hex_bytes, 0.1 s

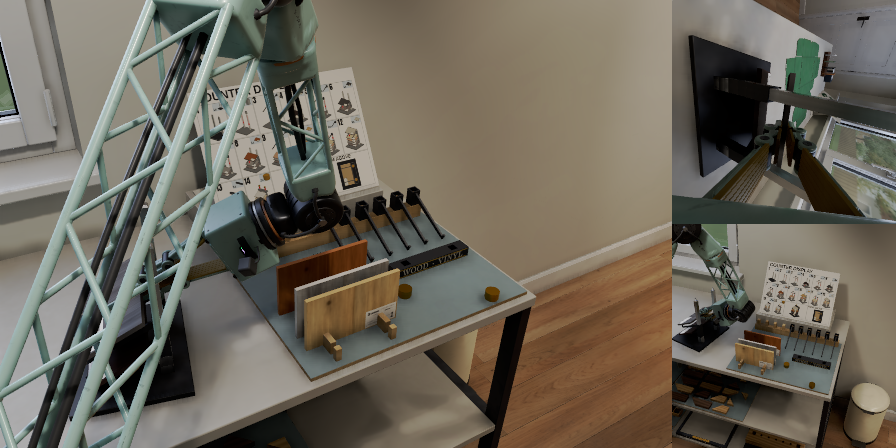R -323 662 848, -88 45 -15, -44 -89 -14, 8. Base. Camera 809, 1 53 85, 100 -2 0

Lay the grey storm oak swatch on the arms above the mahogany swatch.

7FF7E48087F9801805FFF800800800
